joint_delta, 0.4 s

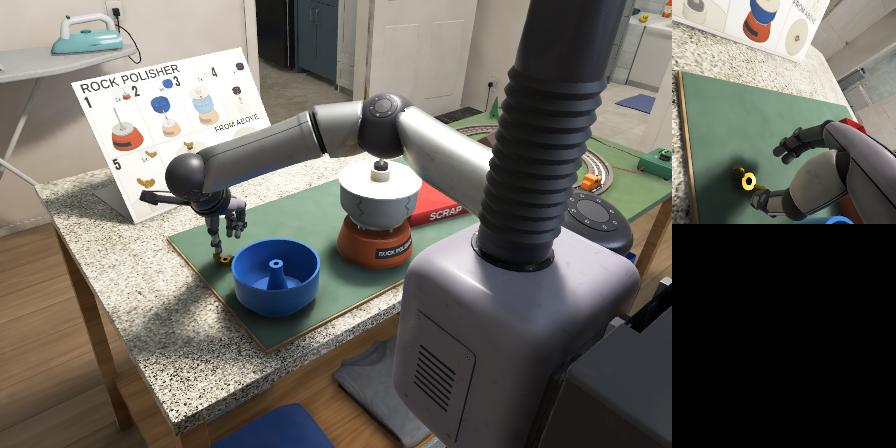R joints 105 -2 61 65 -96 -89 121, 576 27 943, 0 0 -100, 55 -84 0, 41, tips 13 11 105, 20 63 106, 5 66 106, -9 35 50. Torso joints 775. Base. Camera -136 346 1471, 66 -53 -54, -61 -79 3

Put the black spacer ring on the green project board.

R632724508809452552415506t500499500i500506500m500503499r500499505 B500500500
